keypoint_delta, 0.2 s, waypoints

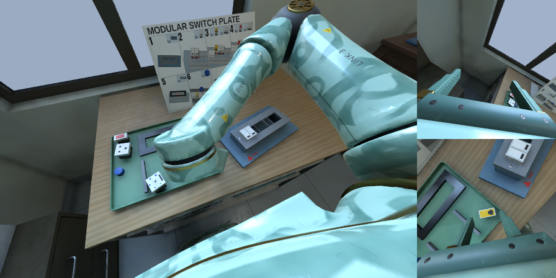R -5 365 171, 12 92 37, 96 0 -30, 57. L -488 39 -14, -48 56 68, 78 -9 62, 110. Base. Head -23 57. Camera 1189, 0 84 54, 100 0 0

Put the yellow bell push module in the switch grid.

R503521506 L500500500 E501500
